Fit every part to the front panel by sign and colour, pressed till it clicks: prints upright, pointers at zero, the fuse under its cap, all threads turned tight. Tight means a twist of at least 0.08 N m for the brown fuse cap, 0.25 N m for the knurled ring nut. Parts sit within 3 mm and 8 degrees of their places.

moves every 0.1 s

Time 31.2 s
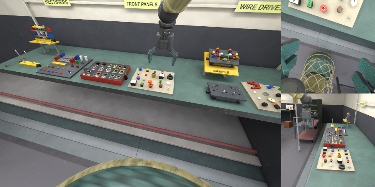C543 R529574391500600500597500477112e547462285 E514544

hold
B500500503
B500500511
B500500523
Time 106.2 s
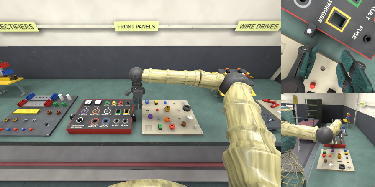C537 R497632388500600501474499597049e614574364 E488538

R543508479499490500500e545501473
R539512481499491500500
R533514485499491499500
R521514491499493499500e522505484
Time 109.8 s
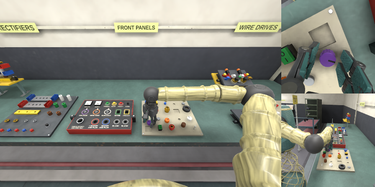C537 R515649367500600500425500567049e633582352 E488538

R500501501500500500460
R500501501500500500460
R499501501500500500470e502503498
Re503501498
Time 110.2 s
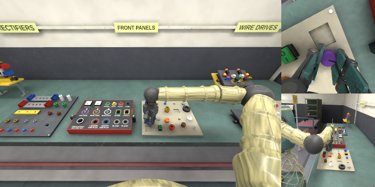C537 R515649367500600500425500567027e633583352 E488538

hold
hold
hold
hold
R499494501
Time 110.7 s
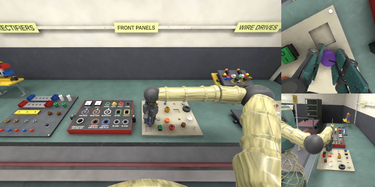C537 R515649367500600500425500567027e633583352 E488538

R498485501
R491476502500502499500e494489505
R481472503500505499500
R467476506500508500500
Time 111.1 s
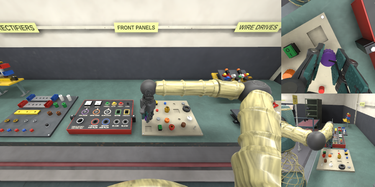C537 R509637367500600501429500570027e629578355 E488538

R456484508499510500500e463489525
R451492509499510500500e457494526
R450498509500510500500e455497525
R450500509501510500500e454498522
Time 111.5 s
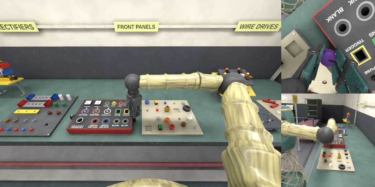C537 R488633371501600499441501581027e610575366 E488538

R450500509501510501500e454496520
R450502508500509501500e454498517
R449499510500509501500e454494515
R450502509500510500500e453498513
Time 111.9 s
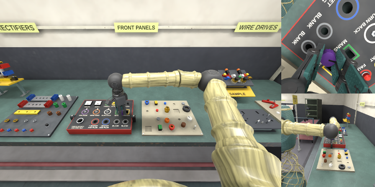C537 R466632374501600499453501588027e588574375 E488538

R450500509501510500500e452498511
R450500509501510501500e454496508
R449501509500510501500e454495507
R450501509500510501500e453497504
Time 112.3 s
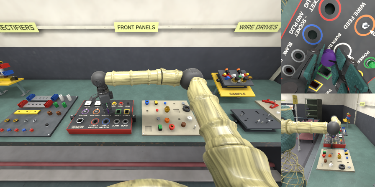C537 R443632378501600499468501595027e566575378 E488538

R450500510501510501500e454495503
R450502509501510500500e453498500
R450499510501510501500e453494499
R450503509500510501500e453498496
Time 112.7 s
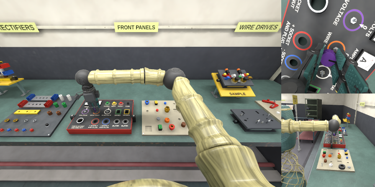C537 R422632381501600499483501598027e544575379 E488538

R450500510501510501500e454495495
R455505508501510500500e458499493
R462504508501509501500e465497494
R475510506501507501500e478502495
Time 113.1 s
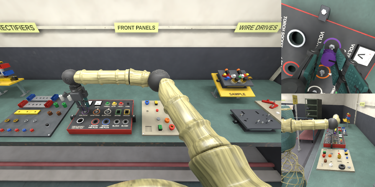C537 R403633384501600499497501600027e524576376 E488538

R487509505501504501500e490500498
R496509502
hold
R500504501
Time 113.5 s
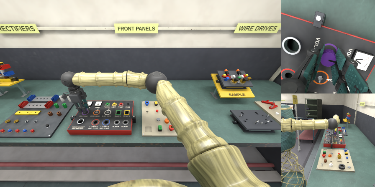C537 R401636384500600500499500600027e520578375 E488538

hold
hold
hold
R500504501500499500500
R500506502500497500500
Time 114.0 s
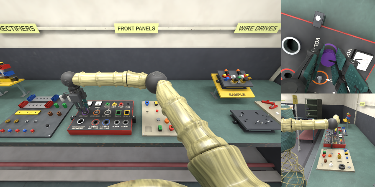C537 R401636384500600500498500600027e521578375 E488538

R499509502
R499511501
hold
R500505501
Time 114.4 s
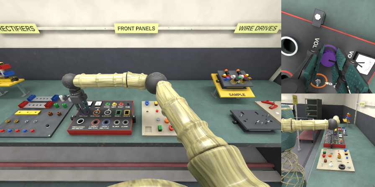C537 R401639384500600500496500600027e520579375 E488538

hold
hold
R499507501
R499512501e501505500
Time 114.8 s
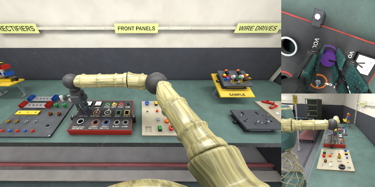C537 R401640384500600500496500600027e520579375 E488538

R499515501
R499519501
R500520501
hold
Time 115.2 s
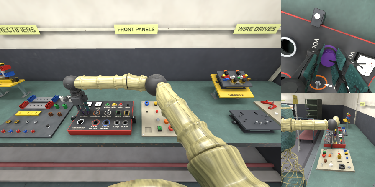C537 R401642385499600501496499600027e520581376 E488538

R499519501
hold
R499518501
R499511501
R499505501
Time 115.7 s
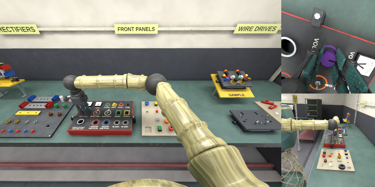C537 R401642385500600500496500600027e520581375 E488538

R499502501e502497501
R499501501e501498501
R499500501e501496501
Re500495501
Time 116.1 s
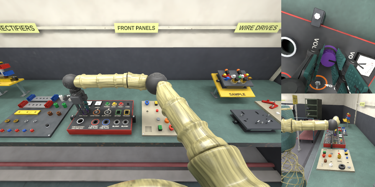C537 R401640384500600500496500600027e521579375 E488538

hold
hold
R499500501499500499513
hold
hold
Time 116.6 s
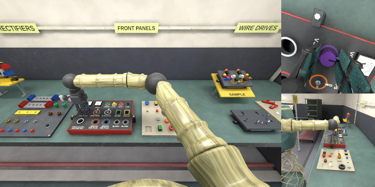C537 R401640384500600500496500600040e520579375 E488538

hold
hold
hold
R500494501
R502487501
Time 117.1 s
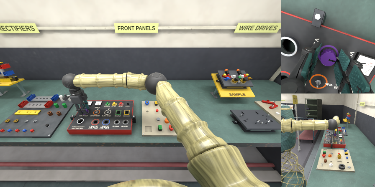C537 R401639384501600500496501600040e520578375 E488538

R514482499500502500500e519487504
R527483498500505500500e531489507
R541489498500507500500e544491508
R549498497500508500508e552494508
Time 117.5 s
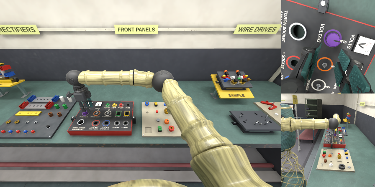C537 R409633384500600500501500600040e532577377 E488538

R552504496499509500500e555498506
R552502497499510500500e554495503
R553506495499509499500e553501501
R553503497499509499500e553498498
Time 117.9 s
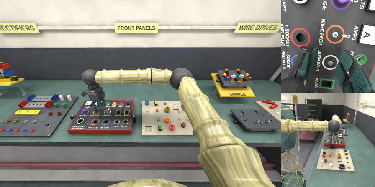C537 R435632381500600500516500599048e555575379 E488538

R553503496499509499500e553496497
R553506495499509499500e552500494
R552504497499510500500e554495491
R553506496499510499500e552500489
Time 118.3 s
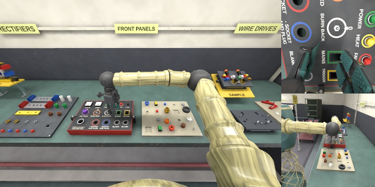C537 R459633379499600500530500595048e579575377 E488538

R552503497499509499500e553498487
R552504496499509500500e553498484
R552505496500509499500e553498481
R552506496499509499500e551501479
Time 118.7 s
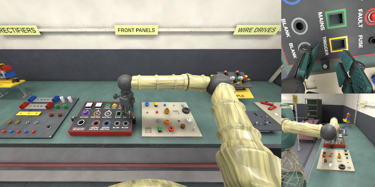C537 R482636377500600501543500590048e602578370 E488538

R552503497499509500500e553499475
R552501496500509500500e551496473
R552503495500509499500e548499471
R551504497499509499500e549499468
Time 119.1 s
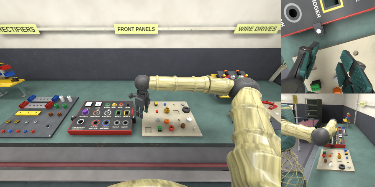C537 R505636375499600501555500583048e624578359 E488538

R551506497499509499500e549500465
R552503496499509500500e548498461
R551503495499509499500e546499460
R550505496500509499500e542499458
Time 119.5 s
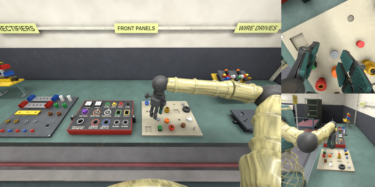C537 R528637373500600500567500575048e644578343 E488538

R544509497500509499500e537502461
R537511498499509499500
R523512499500506500500
R510513500500504500500
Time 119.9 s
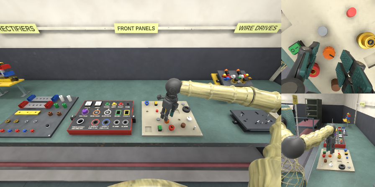C537 R544640372499600500575500566048e656579330 E488538

R503509501
hold
hold
hold
hold
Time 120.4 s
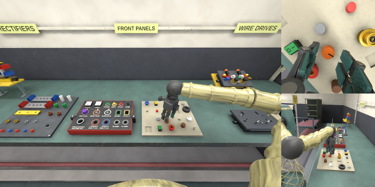C537 R546642372500600500576500565048e657579329 E488538

hold
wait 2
R499508501
R499515501
R499517501
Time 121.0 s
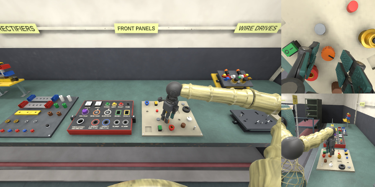C537 R545645372500600500576500565048e656580329 E488538

R499516501
R499512500
R500508500
R500505501
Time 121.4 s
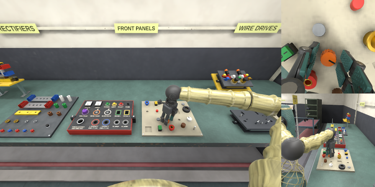C537 R545650372500600500576500565048e656581329 E488538

hold
hold
R499501500500500500460
R499501500500500500460
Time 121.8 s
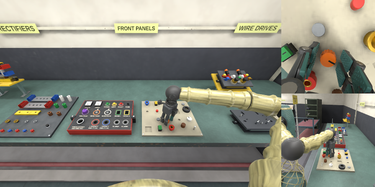C537 R545650372500600500576500565045e656581329 E488538

R500502501500500499460
R500502501500500499471
hold
R499502501
hold
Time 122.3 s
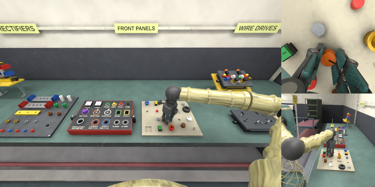C537 R545650372500600500576500565028e656581330 E488538

hold
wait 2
R499494501
R497486501500499500500e502497497
R488478502500497500500e498494504
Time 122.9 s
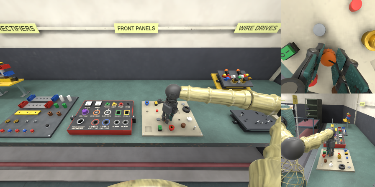C537 R545647372500600500576500565028e656580330 E488538

R477474503499494500500e488491516
R465478505499491500500e477492526
R455486506500488500500e469493533
R450493507500488500500e464493536
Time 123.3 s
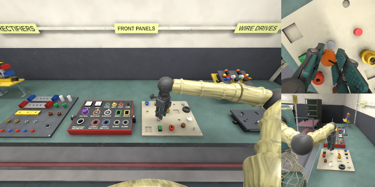C537 R531637373500600500566500575028e645578341 E488538

R450496507500488500500e461496535
R450497506500487500500e462496532
R450497506500488501500e459496530
R449497507500488501500e459497528
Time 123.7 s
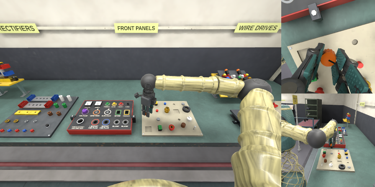C537 R509635375501600499551500586028e626576357 E488538

R449498507501488500500e456495527
R449498506501488500500e457494524
R449497506500488501500e457494521
R450497506500488501500e456496519
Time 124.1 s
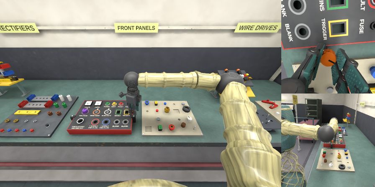C537 R486632378501600499534500594028e605574369 E488538

R450496507500488500500e454496518
R450498506500488500500e454496515
R449499506501488501500e453497513
R450499507501488501500e454497510
